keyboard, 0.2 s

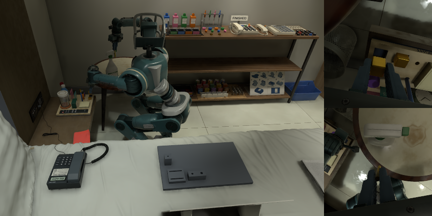R -340 732 1782, -18 98 13, 60 1 80, 7. L -556 1084 1709, -25 97 -3, 12 0 -99, 25. Base. Camera 1547, 2 59 81, 100 -4 0

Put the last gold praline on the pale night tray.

L> x1
